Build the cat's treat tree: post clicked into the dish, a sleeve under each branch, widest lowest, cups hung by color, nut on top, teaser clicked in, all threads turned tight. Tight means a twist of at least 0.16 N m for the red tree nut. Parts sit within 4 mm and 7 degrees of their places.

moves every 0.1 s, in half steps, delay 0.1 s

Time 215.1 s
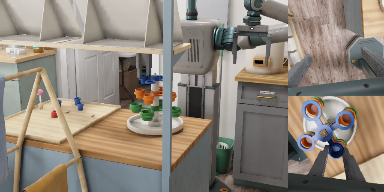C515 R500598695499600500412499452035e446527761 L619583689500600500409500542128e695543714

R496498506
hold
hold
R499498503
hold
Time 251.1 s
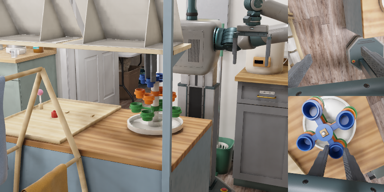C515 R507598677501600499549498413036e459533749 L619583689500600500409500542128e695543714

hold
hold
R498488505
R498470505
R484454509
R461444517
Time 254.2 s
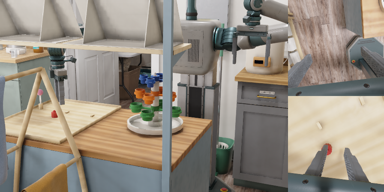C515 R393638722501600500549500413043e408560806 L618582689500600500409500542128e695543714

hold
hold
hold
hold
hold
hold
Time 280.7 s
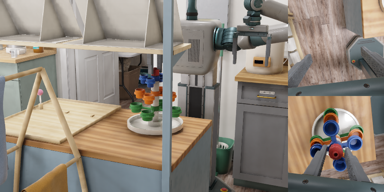C515 R513592690500600499570500571046e484491764 L619583689500600500409500542128e694543714

R500498504500400500500e445542483
R497500503500374500500e427558477
R496498502500364500500
R496498502500362500500
R499498503500362500500
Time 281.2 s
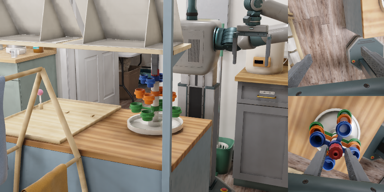C515 R512592690500600500494500600046e471500761 L618582689500600500409500542128e694543714

R501498502500362500500
R499498503500360500500
R499498503500360500500
R497498503499360498500
R499498503501362497500e477546482
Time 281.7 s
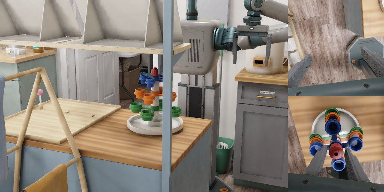C515 R513592690500600500418500557046e464508759 L619583689500600500409500542128e695543714

R499498503502362499500
R499500503500360500500
R500500504500360500500
R500500504500360500500e485540487
R497498503500360500500
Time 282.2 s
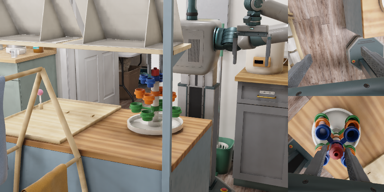C515 R513592690500600501412500452046e459519755 L619583689500600500409500542128e695543714

R497498503500360500500
R499498503500362500500
R500498504502364499500e493534488
R499498503502364499500e499520492
R499498503500364500500
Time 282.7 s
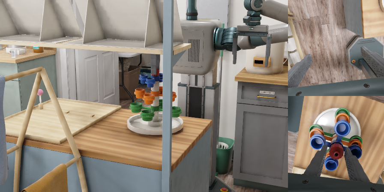C515 R513592690499600501492501400046e456525753 L619583689500600500409500542128e694543714

R499498503500362500500
R500498504500362500500e495528489
R499500503500360500500
R499500503500360500500
R499500503500374500500
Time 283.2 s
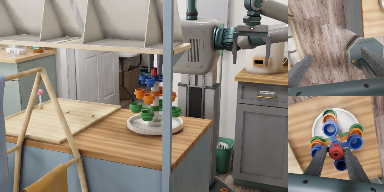C515 R513592690499600500573500432046e455529753 L619582689500600500409500542128e695543714

R500498504500414500500
R500498504500456500500
hold
hold
hold
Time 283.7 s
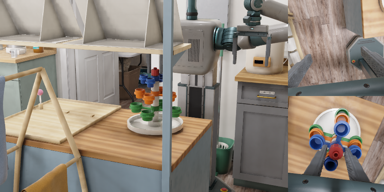C515 R513592690499600499596500473046e454533752 L619583689500600500409500542128e695543714

R499498503500500500460
R497498503500500500460
R499498503500500500490
R499498503500500500490
R499498503500514500490
R499498503500554500500e507486501
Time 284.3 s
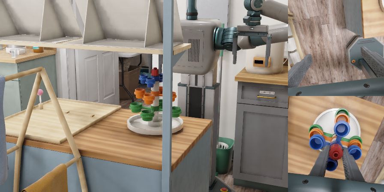C515 R513592690499600500596500473033e454533752 L619583689500600500409500542128e695543714

R499498503500594500500
R499498503500622500500
R497498503500634500500
R497498503500638500500e513470505
R497498503500640500500
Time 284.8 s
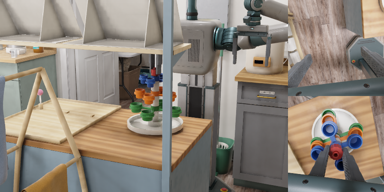C515 R513592690499600500546500411033e455528753 L619583689500600500409500542128e695543714

R497498503500640500500
R497498503500640500500
R497498503500640500500e516468506
R497498503500640500500
R498498505500640500500
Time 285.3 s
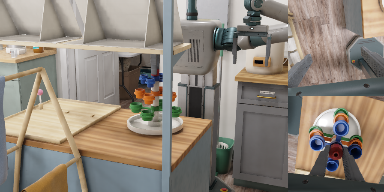C515 R513592690500600501450500413033e458521755 L619583689500600500409500542128e694543714

R498498505501640502500
R498498505501640502500e523464508
R498498505500638500500
R498498505500638500500
R498498505500640500500
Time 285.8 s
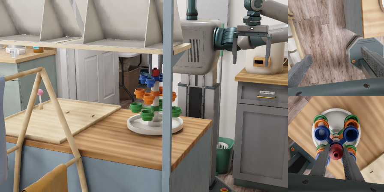C515 R513592690500600501400500495033e461513757 L619583689500600500409500542128e694543714

R498498505501640502500e533458510
R498498505501640502500
R498498505501640502500
R500498504500638500500
R500498504500638500500
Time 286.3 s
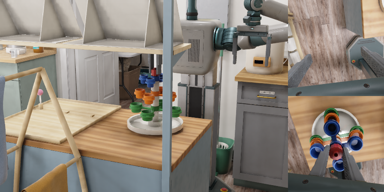C515 R512592690501600500443500582033e467504760 L619583689500600500409500542128e694543714

R500498504500638500500e552458510
R500498504500640500500
R500498504500640500500
R500498504500640500500
R500498504500626500500
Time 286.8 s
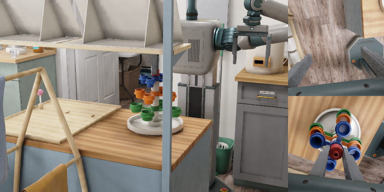C515 R512592690501600500529500596033e476496763 L619583689500600500409500542128e694543714

R500498504500586500500
hold
R499498503500516500500
hold
hold
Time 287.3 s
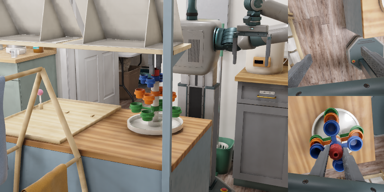C515 R512592690500600499570500572033e483492764 L619583689500600500409500542128e694543714

R500498504500500500513
hold
R499498503500498500500
R499498503500468500500
R497498503500424500500
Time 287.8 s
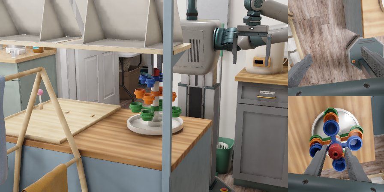C515 R513592690500600499569500572046e483492764 L619583689500600500409500542128e694543714

R498500505500388500500
R497498503500368500500e427560477
R499500503500362500500
R498498501500362500500
R498498501500362500500
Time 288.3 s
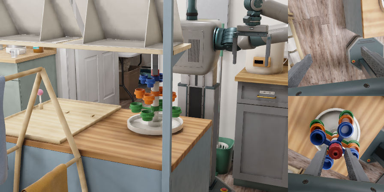C515 R513592690500600500484500599046e470502761 L618583689500600500409500542128e694543714

R499498503500362500500
R500498504500360500500
R497498503499360498500
R497498503499360498500e475546483
R497500503500360500500
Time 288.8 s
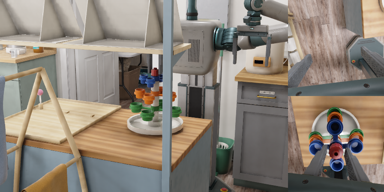C515 R513592690500600500413500549046e463510758 L619583689500600500409500542128e694543714

R499498503500362500500
R502498504500362500500
R500498504502360499500
R499500503500360500500e488540483
R499498503500360500500
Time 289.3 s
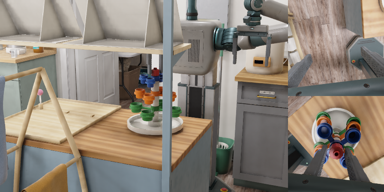C515 R513592690500600501412500452046e459519756 L619583689500600500409500542128e694543714

R499498503500360500500
R500498504500362500500
R499498503500364500500e496524491
R497500503500364500500e499516492
R497498503500364500500
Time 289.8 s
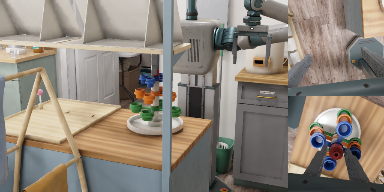C515 R513592690499600500492500400046e456526753 L619583689500600500409500542128e695543714

R500498504502362499500
R500498504502362499500
R499500503500360500500e498530490
R499500503500360500500
R499498503500388500500
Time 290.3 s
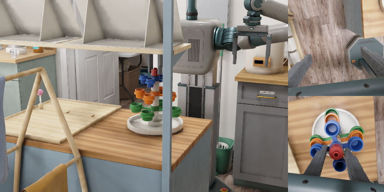C515 R513592690500600500585500448046e454531752 L619583689500600500409500542128e694543714

R500498504500432500500
hold
hold
hold
R499498503500500500460
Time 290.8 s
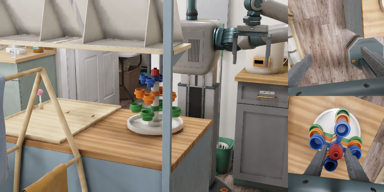C515 R513592690500600500597500475046e454533752 L619583689500600500409500542128e694543714

R499498503500500500460
R499498503500500500460
hold
hold
R499498503500528500500
R499498503500572500500
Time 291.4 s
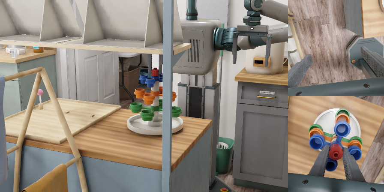C515 R513592690500600500596500472035e454533752 L619583689500600500409500542128e694543714

R499498503498612501500
R499498503498632501500e509472505
R497498503500640500500
R497498503500642500500
R497498503500642500500
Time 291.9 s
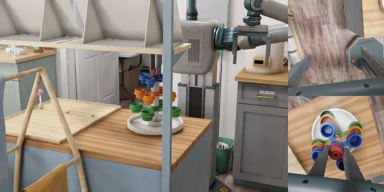C515 R513592690500600500539500408035e455528753 L619583689500600500409500542128e695543714

R497498503501642502500e516466506
R497498503501644502500
R497498503501644502500
R498498505501644502500
R498498505500642500500e518466507
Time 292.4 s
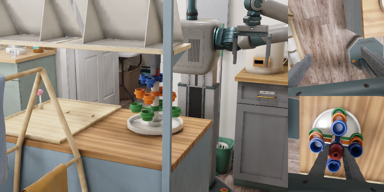C515 R513592690500600501450500414035e457522754 L619583689500600500409500542128e695543714

R498498505500642500500
R498498505500642500500
R498498505501642502500
R498498505501644502500e530460509
R498498505501644502500
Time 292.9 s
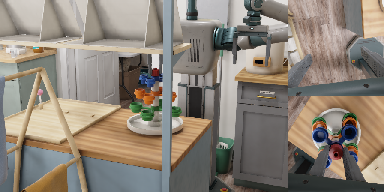C515 R513592690500600501400500509035e461513757 L619583689500600500409500542128e694543714

R498498505500644500500
R498498505500642500500
R498498505500642500500e541456508
R500498504501642502500
R500498504501642502500
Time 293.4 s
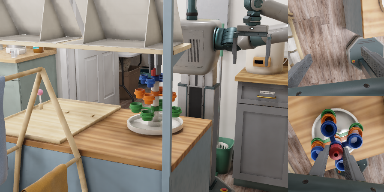C515 R512592690501600500456500590035e468503760 L619582689500600500409500542128e694543714

R500498504500614500500
R500498504500572500500
hold
hold
hold
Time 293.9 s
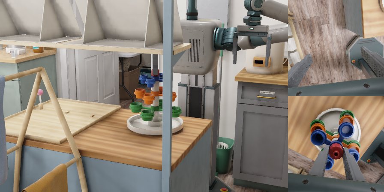C515 R513592690500600500504500600035e473499762 L619583689500600500409500542128e694543714

hold
R498498505500502500510
hold
hold
R499498503
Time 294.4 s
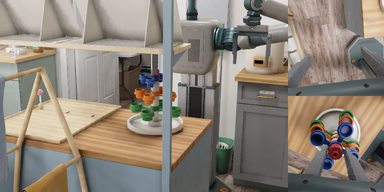C515 R512592690500600500505500600045e473498762 L619583689500600500409500542128e694543714

R499494503
R499478503
R497458503
R484440509
R467436519
R436454532
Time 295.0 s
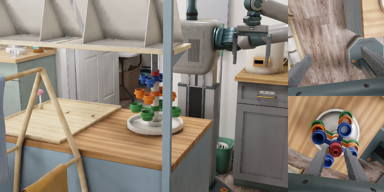C515 R512587690500600500506500600045e473497764 L619583689500600500409500542128e694543714

R408480544
R386504554e403518548
R375516559e395526554
R373520559500498500500e392534558
R371520560e391544560
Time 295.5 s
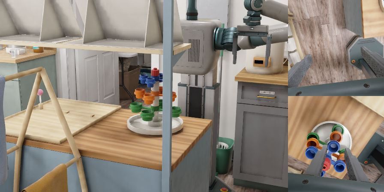C515 R491584700501600500506500600045e453497777 L618583689500600500409500542128e694543714

R374520561e396546562
R372520562e403548564
R371522560e404556566
R371524560e411558567
R371528560501498502500e423554568
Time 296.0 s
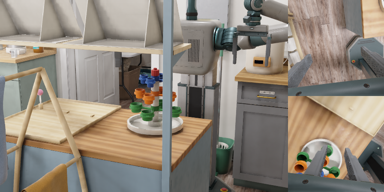C515 R465588711501600499505501600045e432507792 L619582689500600500409500542128e695543714

R371530560e427562569
R373532559e429568568
R373534559
R373538559
R375540559
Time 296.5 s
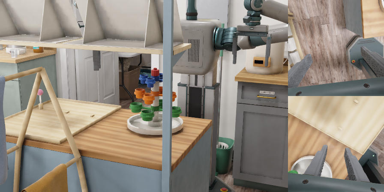C515 R441594722500600500504500600045e420518805 L619582689500600500409500542128e695543714

R379544557e455568561
R379546557501498502500
R379548557
R377548558
R379548557
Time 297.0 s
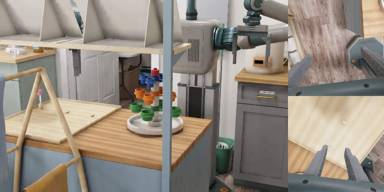C515 R413604735500600500503500600045e409533822 L618582689500600500409500542128e695543714

R379548557501500502497
R381546556
R381546556e485552531
R379546557e488546527
R381548556500498500500
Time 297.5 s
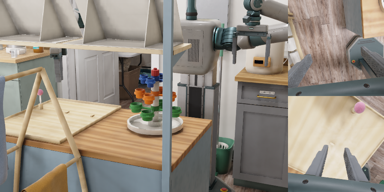C515 R388614746500600500503500600042e406543830 L618582689500600500409500542128e695543714

R382546555
R390542552
R412534543
R436524532
R464512518500500504500
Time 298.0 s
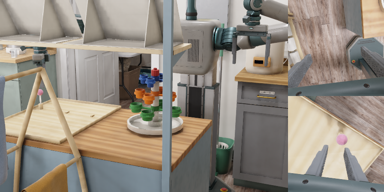C515 R365624757501600500502500600042e404549832 L618582689500600500409500542128e695543714

hold
hold
hold
hold
hold
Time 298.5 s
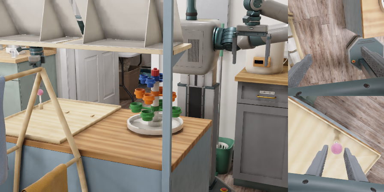C515 R362625758500600500502500600042e404550832 L618582689500600500409500542128e695543714

hold
R504498500
hold
R504496500
hold
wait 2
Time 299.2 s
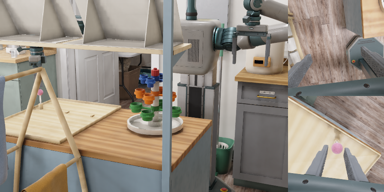C515 R362625758499600500502500600042e404550832 L618582689500600500409500542128e695543714

R504508505499500498500
R506520508
R506536508
R504542505
R502540504
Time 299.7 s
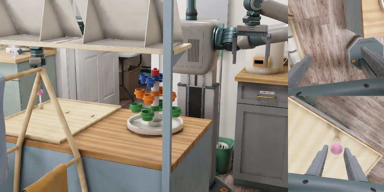C515 R363630759500600500502500600042e404552833 L618582689500600500409500542128e695543714

R501530502
R503518501
hold
hold
R501498502500500500460
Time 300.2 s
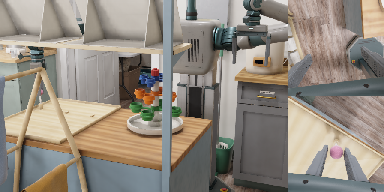C515 R363634759500600500502500600042e404553832 L618582689500600500409500542128e695543714

R501498502500500500460
R501498502500500500490
R501498502500500500490
R503498501500500500490
R503498501500500500490
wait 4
R502478504
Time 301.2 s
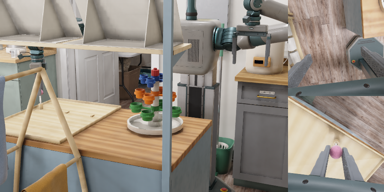C515 R363634759501600500502500600031e404553832 L618582689500600500409500542128e695543714

R503456501
R506420499e505470502
R514394496e508454499
R534378488500496500500
R554378479500494500500
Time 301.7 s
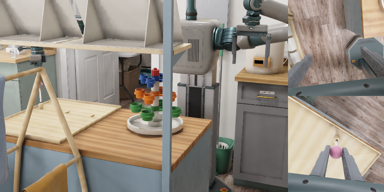C515 R364621758500600500502500600031e404549833 L618582689500600500409500542128e695543714

R576386469500492500500
R589396464502492499500
R600404459502490499500
R605412456502490499500
R609418455500488500500
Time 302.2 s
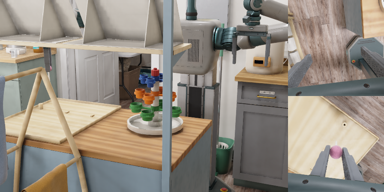C515 R382597750500600500495500600031e407538831 L618582689500600500409500542128e695543714

R613424453499488498500e516454462
R616432452499488498500e519452459
R620440450501488497500e522452451
R624448448501488497500e524456444
R626454448499488498500e525458441
